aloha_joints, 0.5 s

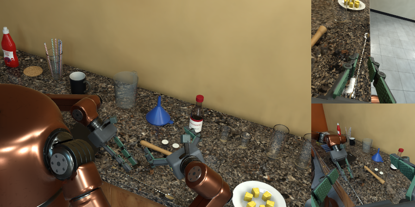R joints -24 43 67 118 -54 88 -64, 278 -444 297, 68 67 -29, 73 -61 31, 138. L joints 58 14 -60 104 -114 55 -10, 323 -286 74, -9 -79 -61, -99 11 0, 30. Torso joints 424. Camera -627 -764 1166, 74 30 -60, 41 -91 6
[1.008, 0.252, -1.041, 1.815, -1.987, 0.963, -0.173, 0.21, -0.424, 0.743, 1.171, 2.059, -0.948, 1.542, -1.122, 1.00, 0.424]

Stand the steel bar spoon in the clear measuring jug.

[1.004, 0.239, -1.056, 1.774, -1.957, 0.944, -0.234, 0.21, -0.423, 0.743, 1.170, 2.058, -0.947, 1.543, -1.123, 1.00, 0.424]
